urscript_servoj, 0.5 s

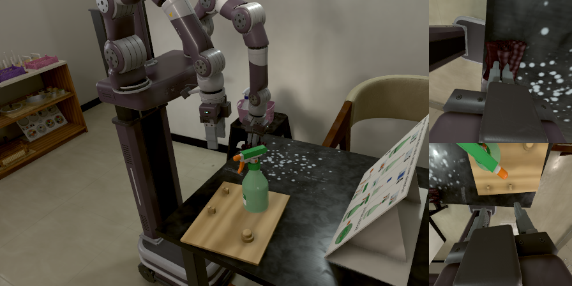R joints 4 5 52 90 0 34 -18, 401 -214 1003, -1 0 -100, 25 -97 0, 56. L joints -12 48 52 80 -1 12 103, 314 137 776, -20 4 -98, 98 1 -20, 8. Torso joints 796. Base. Camera 926 -914 1488, -53 69 -49, 82 56 -10
servoj([0.0716, 0.0852, 0.9079, 1.5712, -0.0038, 0.5859, -0.3226]) # right
rq_move(102) # right
servoj([-0.2029, 0.8311, 0.9047, 1.4040, -0.0118, 0.2054, 1.7923]) # left
rq_move(233) # left
set_torso([0.796])
set_base([0.000, 0.000, 0.0000])

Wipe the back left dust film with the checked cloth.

servoj([0.0705, 0.0869, 0.9069, 1.5693, -0.0043, 0.5876, -0.3211]) # right
servoj([0.0951, 0.8625, 0.9099, 1.3945, 0.0100, 0.1807, 1.4688]) # left
rq_move(239) # left
